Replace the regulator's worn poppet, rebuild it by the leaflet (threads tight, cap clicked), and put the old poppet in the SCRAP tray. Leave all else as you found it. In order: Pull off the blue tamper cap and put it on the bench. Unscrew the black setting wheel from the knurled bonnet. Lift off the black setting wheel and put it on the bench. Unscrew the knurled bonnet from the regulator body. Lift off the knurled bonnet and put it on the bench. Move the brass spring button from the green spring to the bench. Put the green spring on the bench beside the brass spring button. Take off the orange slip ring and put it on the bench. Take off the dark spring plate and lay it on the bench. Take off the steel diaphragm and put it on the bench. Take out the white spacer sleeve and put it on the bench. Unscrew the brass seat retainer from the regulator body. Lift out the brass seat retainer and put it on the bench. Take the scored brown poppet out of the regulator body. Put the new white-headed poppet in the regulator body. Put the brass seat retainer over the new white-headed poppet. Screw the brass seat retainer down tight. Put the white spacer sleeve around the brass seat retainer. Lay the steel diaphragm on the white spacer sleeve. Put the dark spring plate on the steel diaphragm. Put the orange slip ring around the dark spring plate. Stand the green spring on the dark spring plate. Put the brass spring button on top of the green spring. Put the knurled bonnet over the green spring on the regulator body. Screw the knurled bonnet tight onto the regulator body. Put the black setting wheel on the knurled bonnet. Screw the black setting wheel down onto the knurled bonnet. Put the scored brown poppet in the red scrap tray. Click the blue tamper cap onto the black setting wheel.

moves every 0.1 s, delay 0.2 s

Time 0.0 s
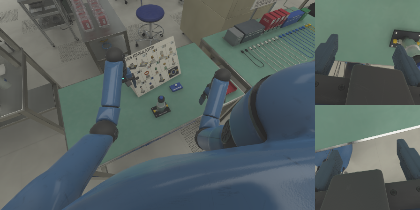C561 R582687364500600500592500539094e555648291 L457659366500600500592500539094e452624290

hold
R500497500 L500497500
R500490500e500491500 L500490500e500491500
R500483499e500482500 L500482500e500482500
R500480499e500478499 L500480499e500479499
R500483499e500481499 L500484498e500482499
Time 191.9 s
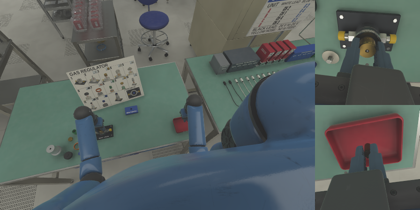C561 R547705338500600500597500523011e547651259 L413705321500600500599500490027e440649246

L500501500500554500500
L500501500500554500500
L500501500501555500500
L500501500500555500500
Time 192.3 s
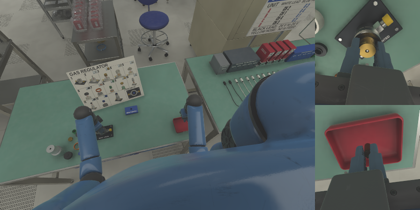C561 R547705338500600500597500523011e547651259 L413705321500600500559500420027e440649246

L500501500500554500500
L500501500501554500500
L500501500500555500500
L500501500500555500500
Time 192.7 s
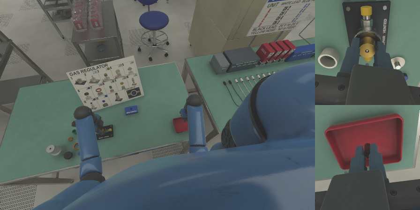C561 R547705338500600500597500523011e547651259 L413705321500600500481500402027e440649246

L500501500501551500500
L500501500500532500500
L500501500500511500500
hold
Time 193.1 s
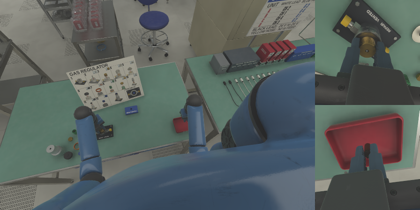C561 R547705338500600500597500523011e547651259 L413705321500600500418500443027e440649246

hold
L500501500500499500511
hold
hold
hold
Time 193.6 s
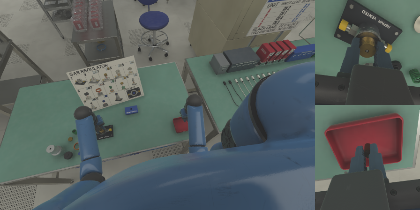C561 R547705338500600500597500523011e547651259 L413705321500600500416500447027e440649246

hold
hold
L500499500500488500500
L500499500500466500500
L500499500500450500500
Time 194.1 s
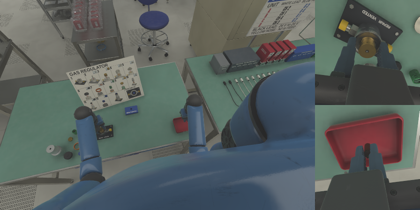C561 R547705338500600500597500523011e547651258 L413706321500600500417500444038e440649246

L500500500500446500500
L500500500500446500500
L500500500500446500500
L500499500500445500500
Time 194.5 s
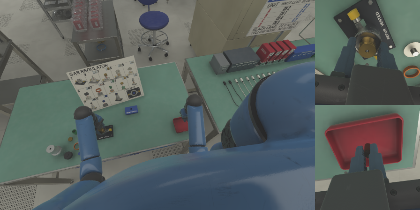C561 R547705338500600500597500523011e547651259 L413706321500600500486500401038e440649246

L500500500500445500500
L500500500500446500500
L500500499500446500500
L500499499500445500500
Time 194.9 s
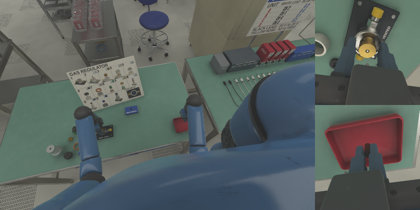C561 R547705338500600500597500523011e547651259 L413706321500600500556500417038e440649246

L500499500500445500500
L500500500500446500500
L500500500500446500500
L500500500500445500500
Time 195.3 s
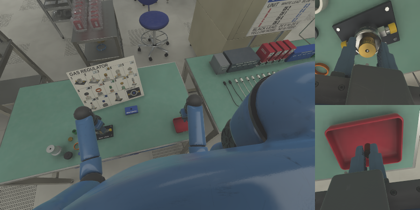C561 R547705338500600500597500523011e547651259 L413706321500600500599500486038e440649246

L500499500500445500500
L500499500500446500500
L500500500500446500500
L500500500500446500500
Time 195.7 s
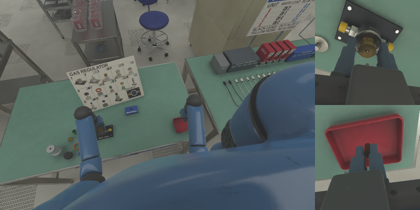C561 R547705338500600500597500523011e547651258 L413705321500600500577500564038e440649246

L500500500500446500500
L500500500500445500500
L500500500501445500500
L500499500501446500500
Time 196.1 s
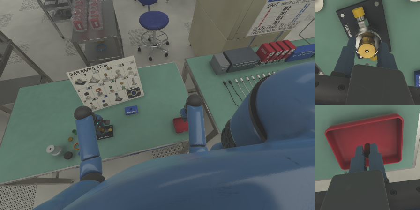C561 R547705338500600500597500523011e547651259 L413706321500600500505500600038e440649246

L500499499500446500500
L500500500500445500500
L500500500500445500500
L501500500500446500500
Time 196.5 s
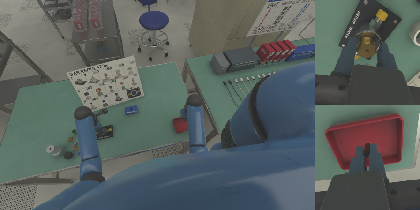C561 R547705338500600500597500523011e547651259 L413706321500600500422500562038e440649246

L500499500500446500500
L500499500500458500500
L500500500500480500500
hold
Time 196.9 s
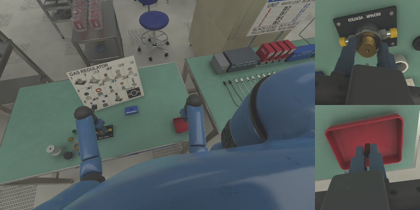C561 R547705338500600500597500523011e547651259 L413705321500600500400500497038e440649246

hold
L500499500500500500462
hold
hold
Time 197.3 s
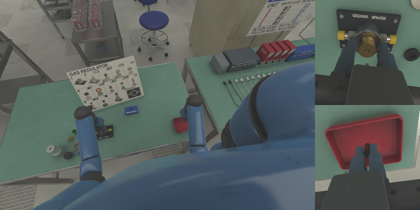C561 R547705338500600500597500523011e547651259 L413706321500600500401500487038e440649246

hold
hold
hold
L500500499500513500500
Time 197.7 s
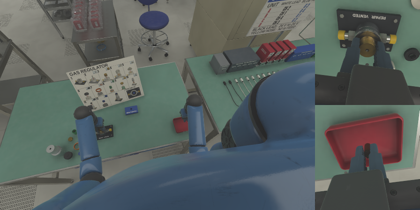C561 R547705338500600500597500523011e547651259 L413705321500600500401500487027e440649246

L500500499500535500500
L500500499500550500500
L500500499500554500500
L500500500500554500500
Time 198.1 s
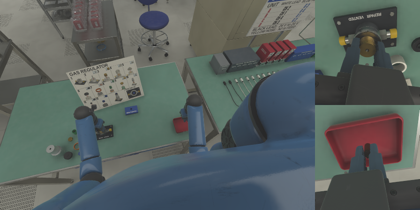C561 R547705338500600500597500523011e547651258 L413705321500600500405500532027e440649246

L500500500500554500500
L500500500500554500500
L500500500500555500500
L500500500500555500500
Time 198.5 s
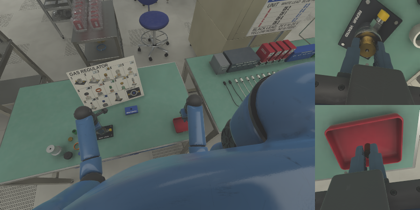C561 R547705338500600500597500523011e547651259 L413705321500600500460500591027e440649246

L499500500500555500500
L499500500500555500500
L499500500500555500500
L500501500500554500500
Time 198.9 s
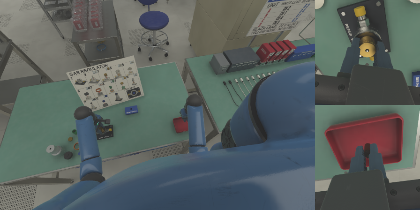C561 R547705338500600500597500523011e547651259 L413706321500600500541500591027e440649246

L500501500500554500500
L500501500500555500500
L500501500500554500500
L500501500500554500500
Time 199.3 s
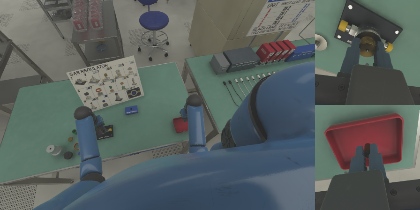C561 R547705338500600500597500523011e547651259 L413706321500600500595500531027e440649246

L500501500500555500500
L500501500500555500500
L500501500500554500500
L500501500500554500500
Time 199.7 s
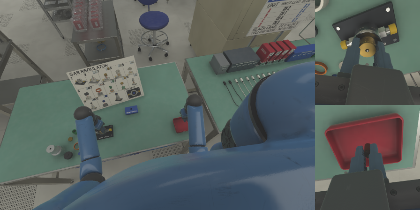C561 R547705338500600500597500523011e547651259 L413706321500600500581500442027e440649246

L500501500500555500500
L500501500500555500500
L501501500500554500500
L501501500500555500500
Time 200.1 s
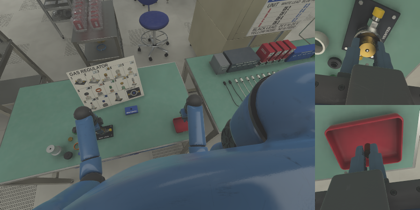C561 R547705338500600500597500523011e547651259 L413706321500600500521500402027e440649246

L501501500500555500500
L501501500500554500500
L501501500500554500500
L500501500500542500500
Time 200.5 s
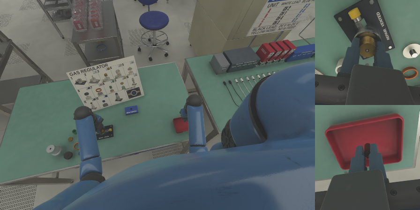C561 R547705338500600500597500523011e547651259 L413706321500600500442500418027e440649246

L500501500500520500500
hold
hold
L500501499500500500511
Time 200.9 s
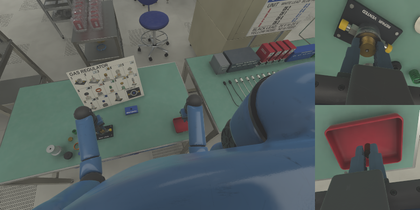C561 R547705338500600500597500523011e547651259 L413706321500600500416500446027e440649246

hold
hold
hold
L500500500500496500500
L500499500500477500500
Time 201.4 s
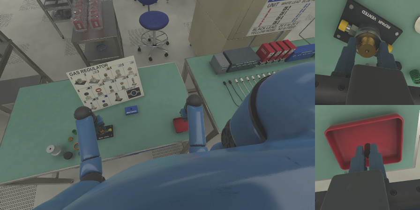C561 R547705338500600500597500523011e547651258 L413706321500600500415500447038e440649246

L500499501500456500500
L500500500500447500500
L500500500500446500500
L500499500500445500500
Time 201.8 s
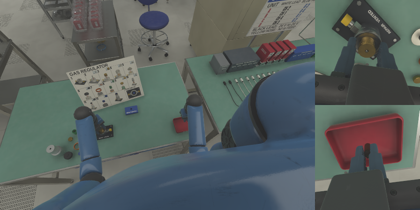C561 R547705338500600500597500523011e547651259 L413706321500600500447500415038e440649246

L500499500500445500500
L500500500500446500500
L501500500500446500500
L501500500500445500500
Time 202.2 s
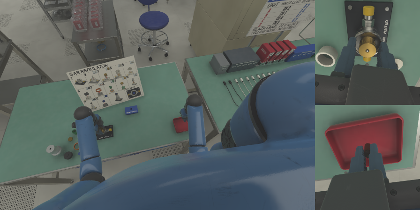C561 R547705338500600500597500523011e547651259 L413706321500600500537500407038e440649246

L500500500500445500500
L500500500500446500500
L500499499500446500500
L500499499500445500500
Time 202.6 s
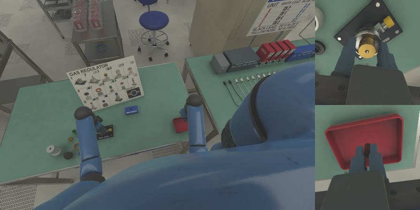C561 R547705338500600500597500523011e547651259 L413706321500600500590500456038e440649246

L500500500500445500500
L500500500500446500500
L500499500500446499500
L500499500500446499500
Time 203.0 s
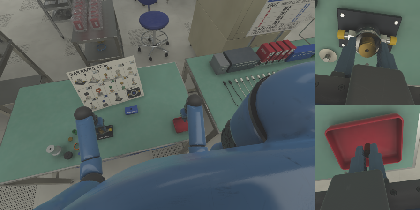C561 R547705338500600500597500523011e547651259 L413706321500600500593500537038e440649246

L500500500500446500500
L500500500500446500500
L500500500500446500500
L500500500500445500500
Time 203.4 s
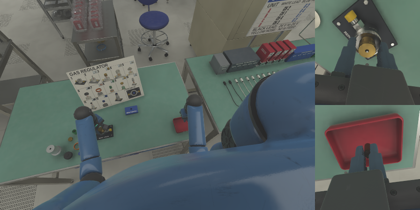C561 R547705338500600500597500523011e547651259 L413706321500600500535500594038e440649246

L500500500500445500500
L500499500500445500500
L500499500500446500500
L500500500500446500500
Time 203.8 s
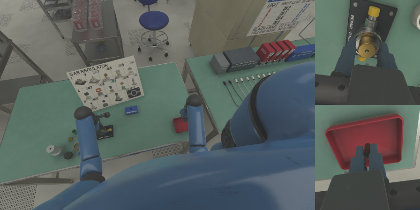C561 R547705338500600500597500523011e547651259 L413706321500600500454500589038e440649246

L500500499500446500500
L500500499500445500500
L500500500500449500500
L500500500500469500500
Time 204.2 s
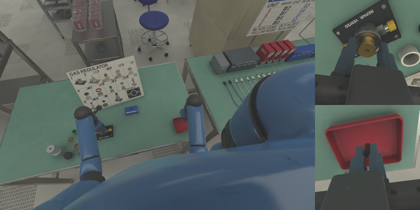C561 R547705338500600500597500523011e547651259 L413706321500600500403500526038e440649246

L500499500
L500499500500498500500
L500500500500500500462
hold
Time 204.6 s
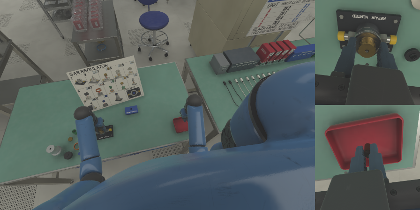C561 R547705338500600500597500523011e547651259 L413706321500600500401500488038e440649246

hold
hold
hold
hold
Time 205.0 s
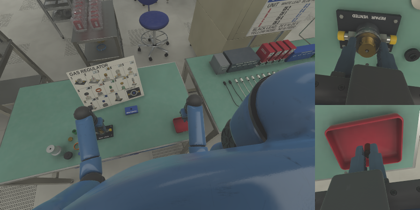C561 R547705338500600500597500523011e547651259 L413706321500600500401500488027e440649246

L500499500500503500500
L500499500500522500500
L500500500500542500500
L500500500500550500500
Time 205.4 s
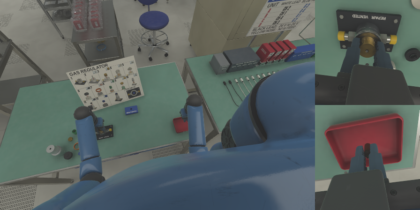C561 R547705338500600500597500523011e547651258 L413706321500600500400500502027e440649246

L500500500500551500500
L500500500500551500500
L500500500501551500500
L500500500501551500500
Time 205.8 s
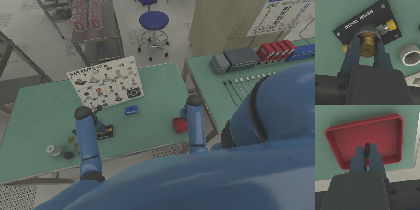C561 R547705338500600500597500523011e547651259 L413706321500600500430500571027e440649246

L500500500500552500500
L500500500500552500500
L500500500500551500500
L500500500500551500500
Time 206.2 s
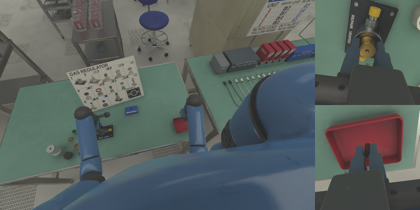C561 R547705338500600500597500523011e547651259 L413706321500600500491500600027e440649246

L500500500501552500500
L500500500501552500500
L500500500500551500500
L500500500500552500500
